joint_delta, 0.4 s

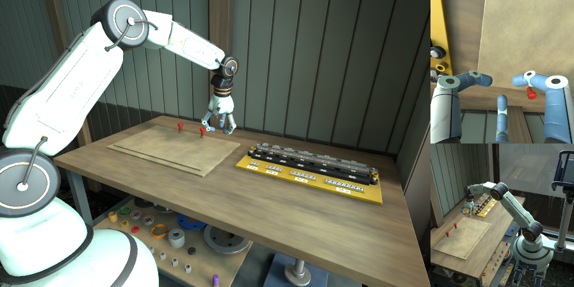R joints 106 42 75 22 62 -101, -148 -615 85, 13 -14 -98, 95 -25 16, 38, tips 0 -27 132, 23 14 133, -23 14 133. Torso joints 166. Base. Camera -548 171 414, 43 -81 -40, -88 -47 0

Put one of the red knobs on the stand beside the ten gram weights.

R390499461455492441501t500500500i500500500m499500500
